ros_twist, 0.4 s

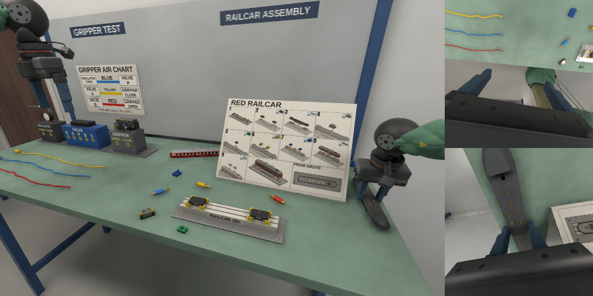R 793 -312 20, 21 3 -98, -15 99 0, 39. L 454 506 298, 0 0 -100, 0 -100 0, 110. Base. Camera 156 -158 405, 81 42 -40, 45 -89 -3

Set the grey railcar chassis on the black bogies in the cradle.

right_twist: {linear: {x: -0.002, y: -0.004, z: 0.024}, angular: {x: 0.00, y: 0.00, z: 0.00}}
right_gripper: {position: 0.028}
left_twist: {linear: {x: 0.000, y: 0.000, z: 0.000}, angular: {x: 0.00, y: 0.00, z: 0.00}}
left_gripper: {position: 0.110}
cmd_vel: {linear: {x: 0.000, y: 0.000}, angular: {z: 0.000}}
